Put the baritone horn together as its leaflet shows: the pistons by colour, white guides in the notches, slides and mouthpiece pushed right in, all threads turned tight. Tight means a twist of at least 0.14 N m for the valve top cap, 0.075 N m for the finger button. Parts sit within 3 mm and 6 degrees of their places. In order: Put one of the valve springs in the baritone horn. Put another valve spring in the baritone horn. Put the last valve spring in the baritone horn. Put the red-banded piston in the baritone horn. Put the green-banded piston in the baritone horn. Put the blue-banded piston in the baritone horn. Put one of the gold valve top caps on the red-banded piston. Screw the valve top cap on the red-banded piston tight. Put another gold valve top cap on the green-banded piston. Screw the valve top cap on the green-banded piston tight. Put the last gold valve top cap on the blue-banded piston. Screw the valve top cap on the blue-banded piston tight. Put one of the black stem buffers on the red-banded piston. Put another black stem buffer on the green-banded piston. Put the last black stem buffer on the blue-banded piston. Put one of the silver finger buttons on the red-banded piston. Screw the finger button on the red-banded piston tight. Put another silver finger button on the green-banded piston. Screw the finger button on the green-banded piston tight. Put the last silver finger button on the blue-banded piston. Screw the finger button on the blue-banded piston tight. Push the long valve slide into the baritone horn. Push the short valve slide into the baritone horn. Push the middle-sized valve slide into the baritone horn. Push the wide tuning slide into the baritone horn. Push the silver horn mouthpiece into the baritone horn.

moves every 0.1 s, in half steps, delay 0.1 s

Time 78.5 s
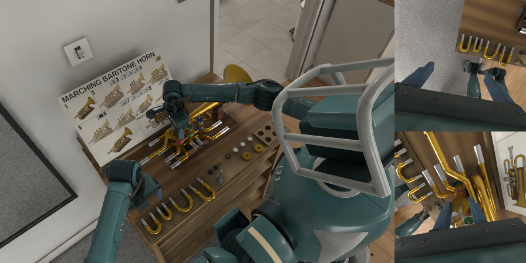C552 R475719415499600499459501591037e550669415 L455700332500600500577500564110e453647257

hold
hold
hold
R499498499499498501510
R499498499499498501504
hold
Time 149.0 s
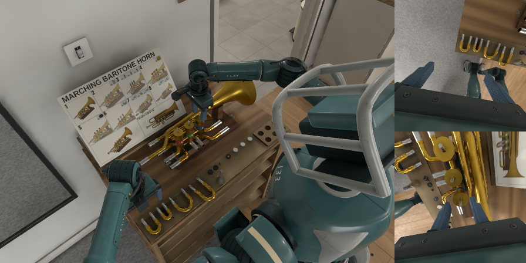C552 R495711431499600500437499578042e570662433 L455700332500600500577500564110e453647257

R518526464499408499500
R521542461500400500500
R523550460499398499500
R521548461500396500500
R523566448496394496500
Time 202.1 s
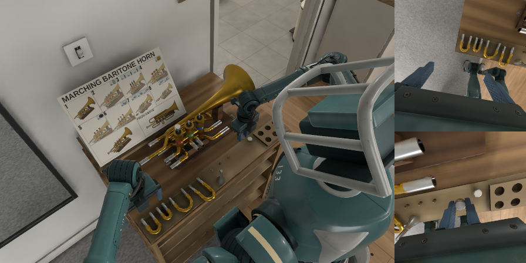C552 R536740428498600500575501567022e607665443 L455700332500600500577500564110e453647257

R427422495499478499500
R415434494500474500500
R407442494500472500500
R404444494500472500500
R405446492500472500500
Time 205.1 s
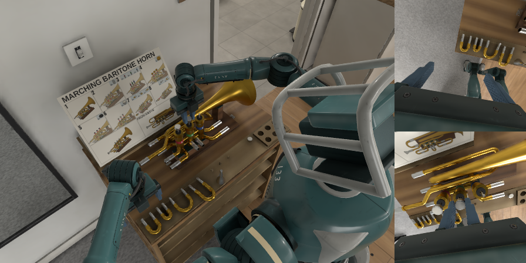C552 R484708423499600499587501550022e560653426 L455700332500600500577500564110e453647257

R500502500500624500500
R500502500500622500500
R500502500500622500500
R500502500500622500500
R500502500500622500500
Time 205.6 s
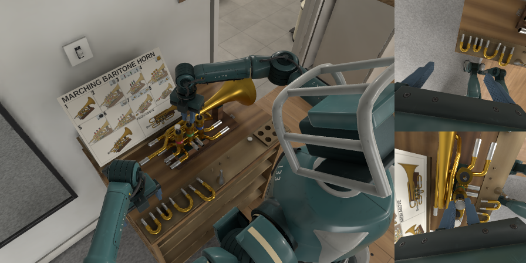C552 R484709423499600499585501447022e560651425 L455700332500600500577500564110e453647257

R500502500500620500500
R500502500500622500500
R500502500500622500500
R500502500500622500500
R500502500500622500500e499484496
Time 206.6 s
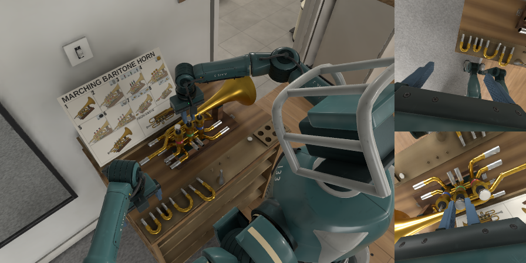C552 R484709423499600499413499451022e559647424 L455700332500600500577500564110e453647257

R500500500500620500500
R500500500500620500500
R500500500501622499500
R500500500501620499500
R501500501500612500500
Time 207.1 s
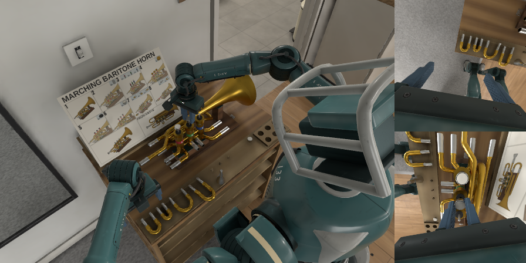C552 R484709423499600499423500564022e559645424 L455700332500600500577500564110e453647257

R501500501500572500500
R500500500500530500500
hold
hold
R500500500500500500510
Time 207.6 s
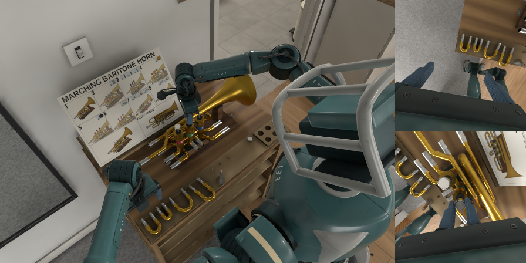C552 R484709423499600499467501594022e559643423 L455700332500600500577500564110e453647257

R500500500500500500505
R500500500500492500500
R500500500500452500500
R500502500500408500500
R500502500500384500500
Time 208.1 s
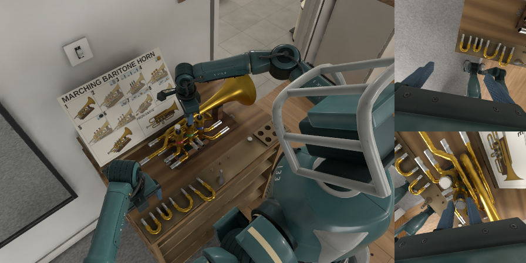C552 R484709423499600499462501592027e559644423 L455700332500600500577500564110e453647257

R500500500500382500500
R500498500500382500500
R500500500500380500500
R500500500500380500500
R500500500500380500500
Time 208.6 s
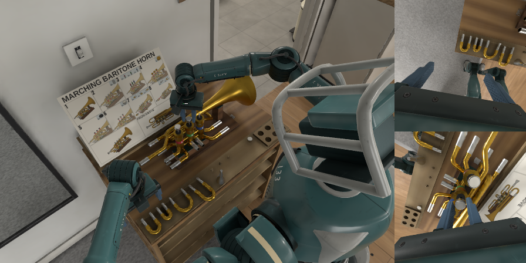C552 R484709423499600499400499505027e559647424 L455700332500600500577500564110e453647257

R500500500500380500500
R500500500499380499500
R500500500499382499500
R499500499499382501500
R500500500499382501500
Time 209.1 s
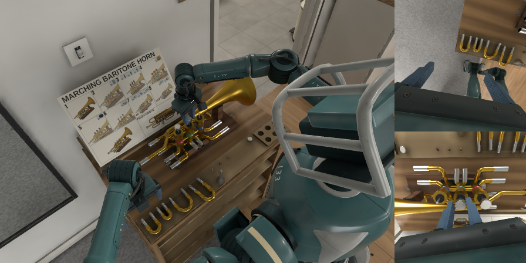C552 R484709423500600499448499414027e559649425 L455700332500600500577500564110e453647257

R499500501500378500500
R500500500500382500500
R500502500500382500500
R501500501500380500500
R500500500500378500500e500498500
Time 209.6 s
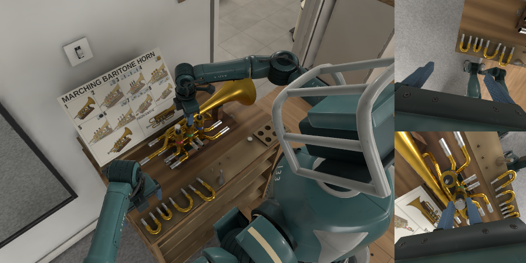C552 R484709423499600499549500413027e560651425 L455700332500600500577500564110e453647257

R500500500500380500500
R499500499500380500500
R500500500499380499500
R500500500499388499491
R500500500500428500500
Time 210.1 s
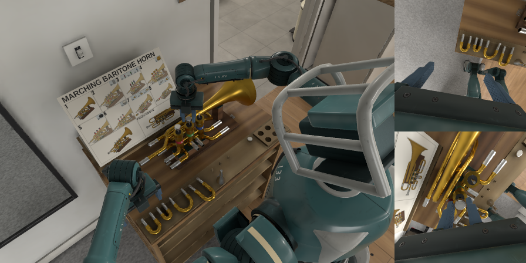C552 R484709423499600499600501502027e560652425 L455700332500600500577500564110e453647257

R500500500500472500500
R500500500
R500500500500508500500
R500500500500550500495
R500500500500592500500
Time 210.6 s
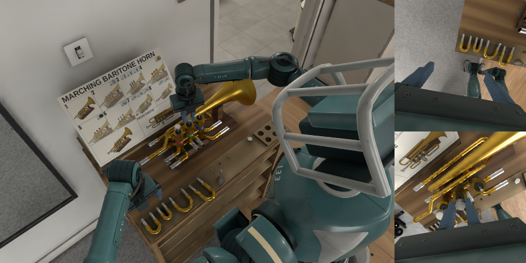C552 R484709423499600499595501532022e560652425 L455700332500600500577500564110e453647257

R500500500500616500500
R500500500500620500500
R500500500500620500500
R500500500500620500500
R500500500501622499500
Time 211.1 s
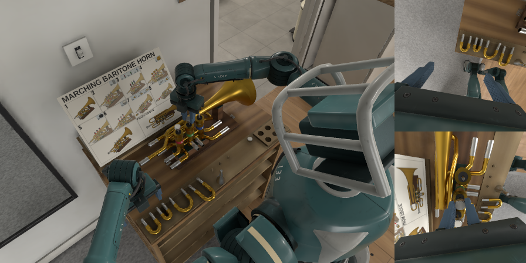C552 R484709423499600499581500442022e560651425 L455700332500600500577500564110e453647257

R500500500501620499500e499484496
R500500500501620501500
R500500500501620501500
R500500500500620500500
R500500500500620500500
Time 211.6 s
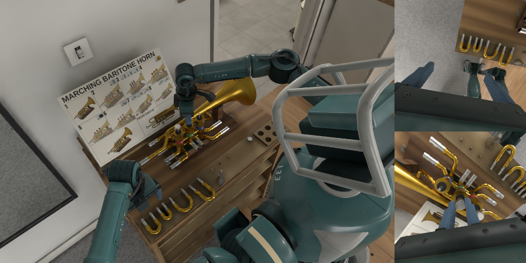C552 R484709423499600499486499401022e560649425 L455700332500600500577500564110e453647257

R500500500501620499500
R500500500501620499500
R501500501501622499500
R501500501500622500500
R501500501500620500500
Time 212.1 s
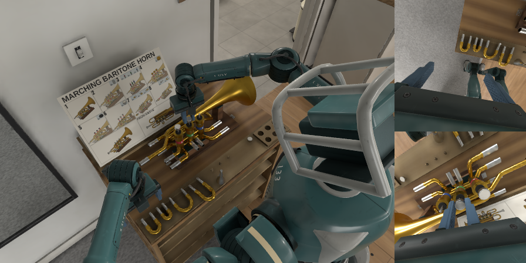C552 R484709423499600499411499455022e559647425 L455700332500600500577500564110e453647257

R501500501501620499500
R500500500501622499500
R501500501501620499500
R501500501500618500500
R500500500500612500500
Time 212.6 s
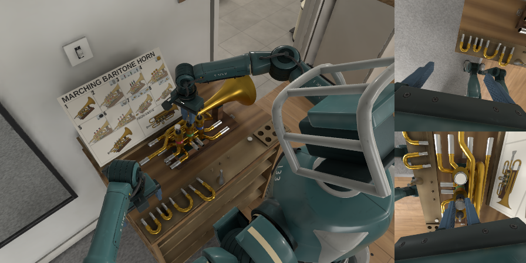C552 R484709423499600500426499567022e559645424 L455700332500600500577500564110e453647257

R500500500500574500500
hold
R500500500500504500500
hold
R500500500500500500510
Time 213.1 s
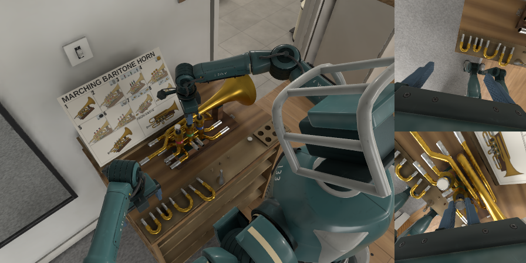C552 R484709423499600499470500595022e559644424 L455700332500600500577500564110e453647257

R500500500500500500505
hold
hold
R500500500500492500500
R500500500500452500500
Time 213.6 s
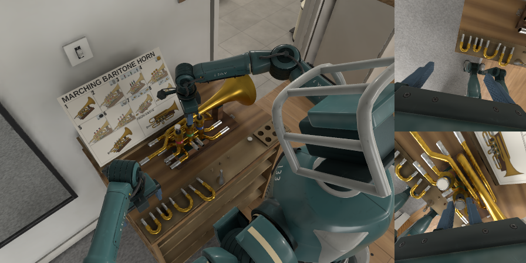C552 R484709423499600499470500595027e559644424 L455700332500600500577500564110e453647257

R500500500500410500500
R500500500500386500500
R500500500500380500500
R500500500499380499500
R500500500500380500500
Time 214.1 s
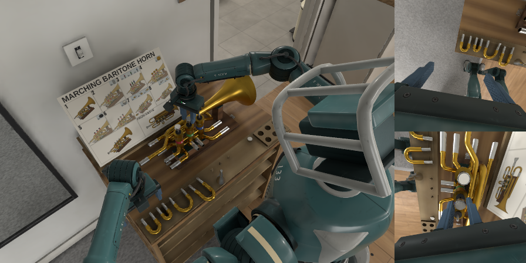C552 R484709423499600499408499540027e559646424 L455700332500600500577500564110e453647257

R500500500500380500500
R500500500500380500500
R500500500500380500500
R500500500500382500500
R500500500500380500500
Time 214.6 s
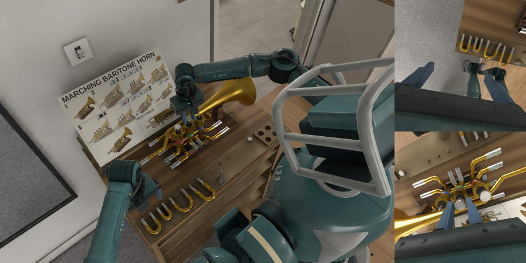C552 R484709423499600499415499447027e559648425 L455700332500600500577500564110e453647257

R500500500500380500500e500500500
R500500500500380500500
R500500500500380500500
R500500500499380499500
R500500500499382499500
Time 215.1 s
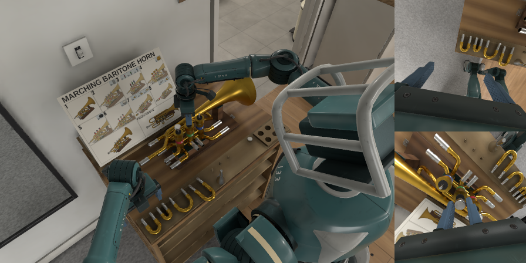C552 R484709423499600500516500401027e560649425 L455700332500600500577500564110e453647257

R499500499500380500500
R500500500499382501500
R500500500499382501500
R500500500500380500500
R500500500500378500500
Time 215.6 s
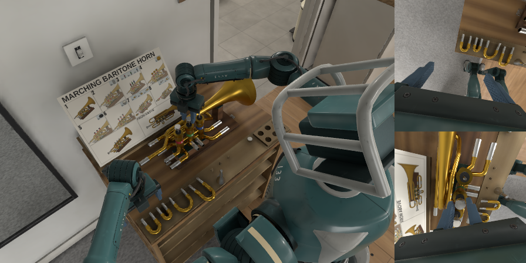C552 R484709423499600499594501466027e560651426 L455700332500600500577500564110e453647257

R500500500500388500491
R500500500500430500500
R500500500501470499500
hold
R500500500500508500500
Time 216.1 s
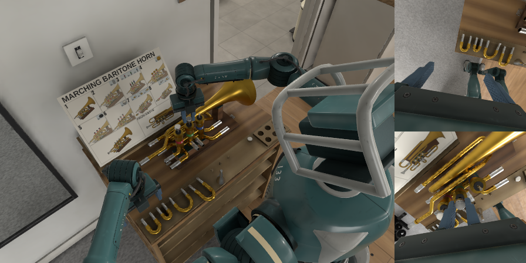C552 R484709423499600500595501531022e560653426 L455700332500600500577500564110e453647257

R500500500500550500495
R500500500500592500500
R500500500500614500500
R500500500500620500500e501488499
R500500500500618500500
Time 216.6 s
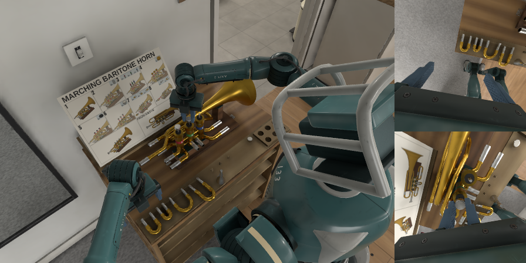C552 R484709423499600499594500467022e560652425 L455700332500600500577500564110e453647257

R500500500500620500500
R500500500500618500500
R500500500500620500500
R500500500500620500500
R500500500500620500500
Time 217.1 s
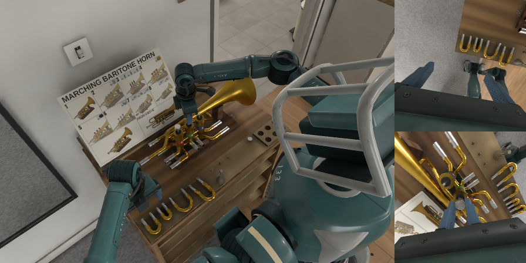C552 R484709423499600499527499404022e560650425 L455700332500600500577500564110e453647257

R500500500501620499500
R500500500501618499500
R500500500503618500500
R500500500501620501500
R501500501500620500500
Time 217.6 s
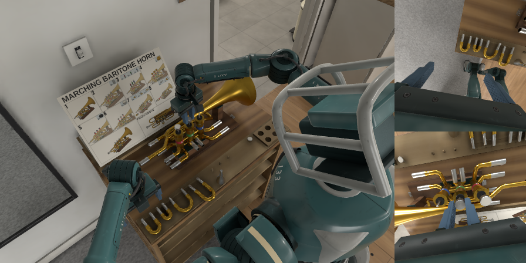C552 R484709423499600499421499439022e559649425 L455700332500600500577500564110e453647257

R501500501500620500500e500486497
R500500500501620499500
R500500500501620499500
R500500500500618500500
R500500500500618500500
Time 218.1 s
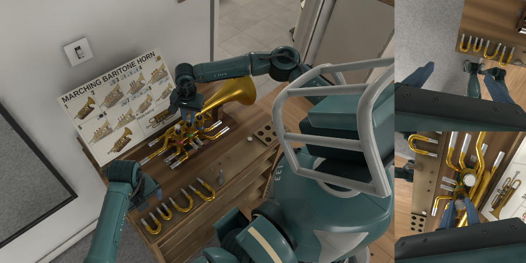C552 R484709423499600499408499539022e559646424 L455700332500600500577500564110e453647257

R501500501500620500500
R500500500500612500500
R500500500500572500500
R500500500501528499500
hold
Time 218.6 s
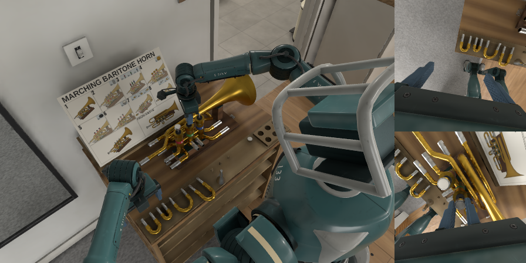C552 R484709423499600499469501595022e559644424 L455700332500600500577500564110e453647257

R501500501500500500500
hold
hold
R500500500501500499510
R500500500501500499505
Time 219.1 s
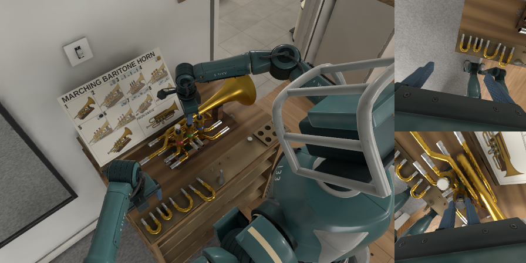C552 R484709423499600499470501595022e559644424 L455700332500600500577500564110e453647257

R500498500500492500500
R500498500500452500500
R500500500500408500500
R499502499499386499500
R500500500499382499500
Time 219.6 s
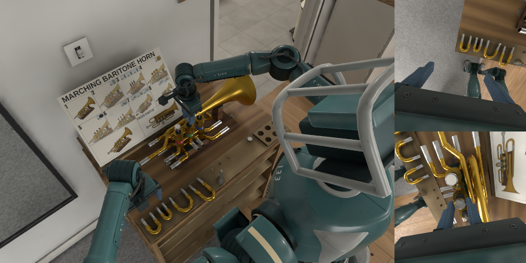C552 R484709423499600500441500581027e559645424 L455700332500600500577500564110e453647257

R500500500500378500500
R500500500500382500500
R499500499499380501500
R500500500499382501500
R500502500500382500500
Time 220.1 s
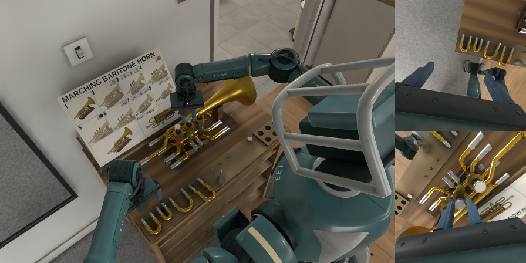C552 R484709423499600499403499476027e559647425 L455700332500600500577500564110e453647257

R500500500500382500500
R500500500500380500500
R501500501500380500500
R500500500500380500500
R499500499500380500500
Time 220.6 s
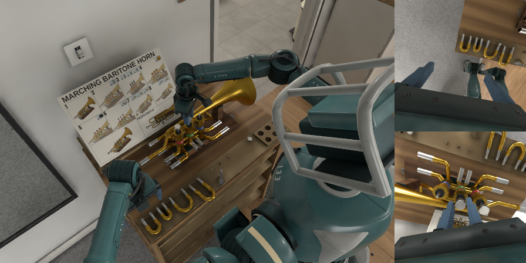C552 R484709423499600499463499407027e560650425 L455700332500600500577500564110e453647257

R500500500500382500500e500498500
R500500500500380500500
R500498500500380500500
R500502500499380499500
R500500500499380499500
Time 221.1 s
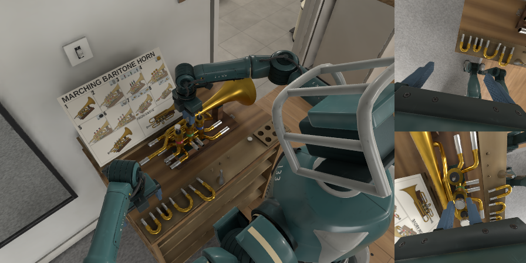C552 R484709423499600500572500431027e560650425 L455700332500600500577500564110e453647257

R500500500500382500500
R500500500500382500500
R500500500500388500491
R499500499500428500500
R500500500500472500500
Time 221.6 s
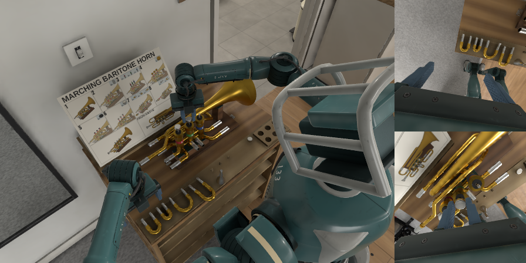C552 R484709423499600500597501525022e560652426 L455700332500600500577500564110e453647257

hold
R500500500499508499500
R500500500500546500495
R500500500500586500500
R500500500500608500500
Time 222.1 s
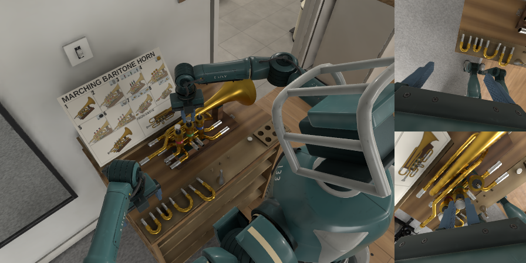C552 R484709423499600499600501510021e560652425 L455700332500600500577500564110e453647257

R500500500500612500500
R500500500500614500500
R500500500500614500500
R500500500500614500500
R500500500500614500500e499490499
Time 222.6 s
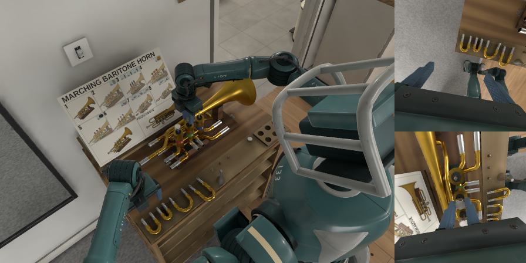C552 R484709423499600499569500428021e560651425 L455700332500600500577500564110e453647257

R500500500500614500500
R500500500501612499500
R500500500501614499500
R500500500503614500500
R500500500501614501500
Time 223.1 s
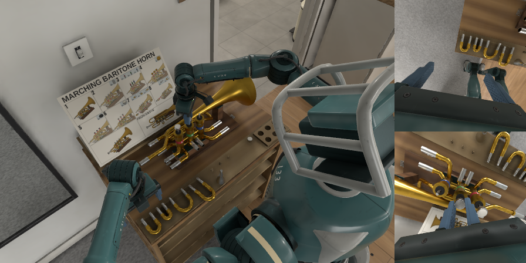C552 R484709423500600499475499403021e559650425 L455700332500600500577500564110e453647257

R501500501500614500500
R501500501500614500500
R500500500501614499500
R500500500501614499500e497486494
R500500500500612500500
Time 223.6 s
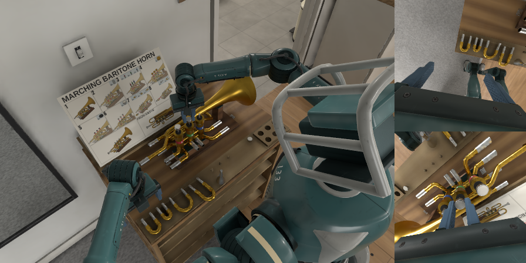C552 R484709423499600499402499481021e560648425 L455700332500600500577500564110e453647257

R500500500500612500500
R500500500500612500500
R500500500500604500500
R500500500500590500500
R500500500500554500500
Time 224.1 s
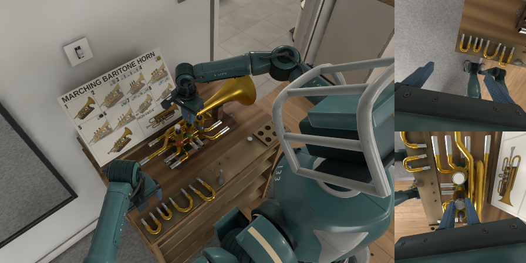C552 R484709423499600499428500569022e559645424 L455700332500600500577500564110e453647257

R500500500500522500500
hold
hold
R500500500500482500500
R500500500500466500500
